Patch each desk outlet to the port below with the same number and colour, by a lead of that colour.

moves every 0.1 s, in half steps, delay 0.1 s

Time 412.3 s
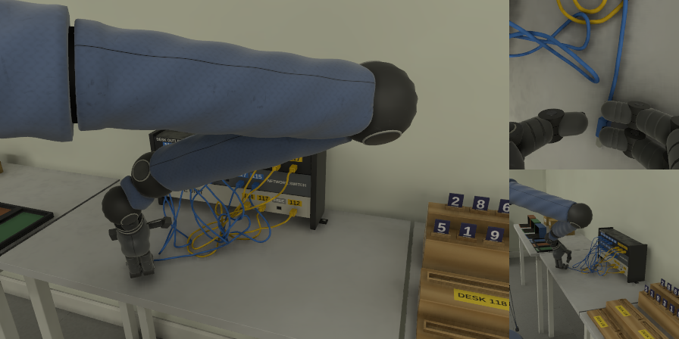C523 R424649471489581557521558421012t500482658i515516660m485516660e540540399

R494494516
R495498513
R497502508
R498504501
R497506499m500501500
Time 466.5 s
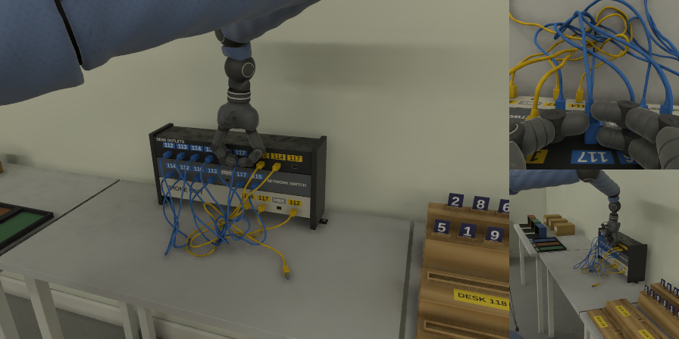C523 R483610516491600503406491533004t500483659i515506659m485514661e530488419

R507494525
R508494527
hold
R508494527
hold
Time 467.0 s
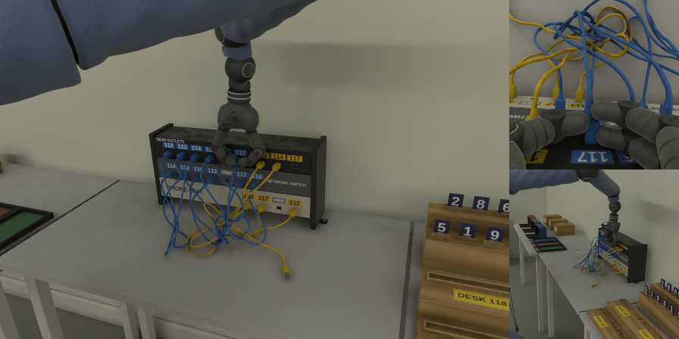C523 R483610516491600503406491533004t500483660i515506659m485514661e529487420

hold
R502494514
R498494501
R497494497
R496494495
R495494498
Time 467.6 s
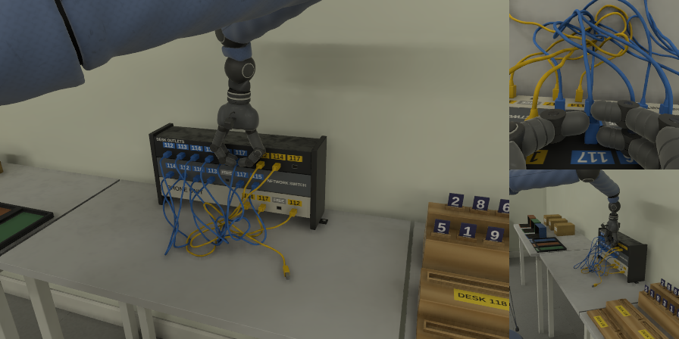C523 R483610516491600503406491533004t500483660i515506659m485514661e530487419

hold
hold
Rt500521486i500487492m500481490
R496494500t500511492i500498496m500491494
Rt500499498i500511500m500503498
